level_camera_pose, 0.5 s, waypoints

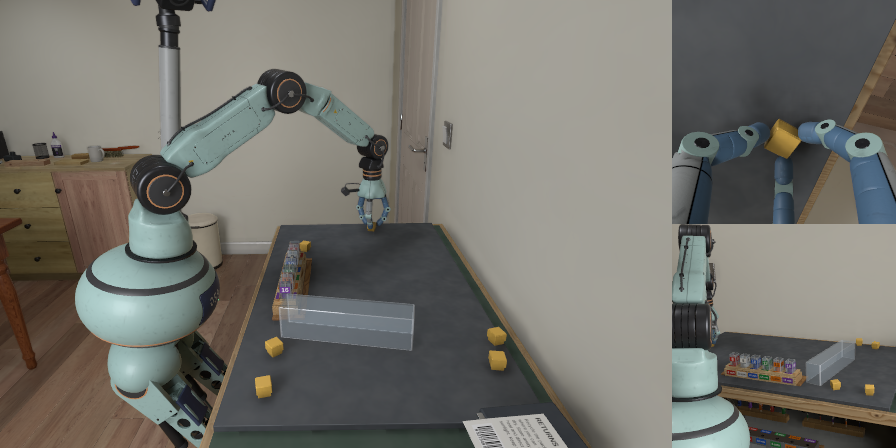R 110 489 1290, 1 100 1, 27 -1 96, 31, tips 0 -23 146, 20 12 146, -20 12 146. Base. Camera 529, -1 36 93, 100 2 0
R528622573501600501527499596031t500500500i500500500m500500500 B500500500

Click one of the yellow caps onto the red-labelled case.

R527622573501600500526500597009t500522489i470483481m530483481
